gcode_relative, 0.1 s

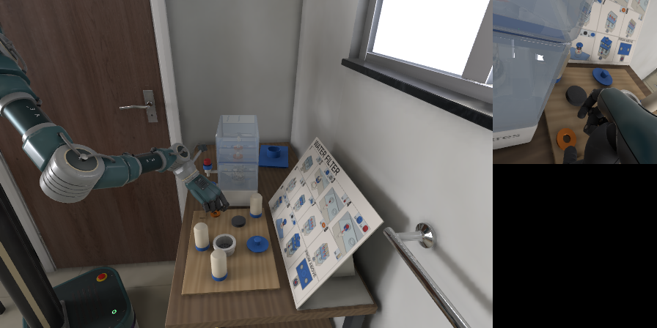R 507 -379 38, 20 6 -98, 30 -96 0, 27, tips 16 18 106, 16 77 108, 6 44 74, -10 40 66, -21 39 60. Base. Camera 138 -1043 628, 53 70 -49, 80 -60 0

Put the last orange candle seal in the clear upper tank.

G91 G1 X0.1 Y-0.3 Z-3.5 A0.0 B0.0 C0.0 S27.8
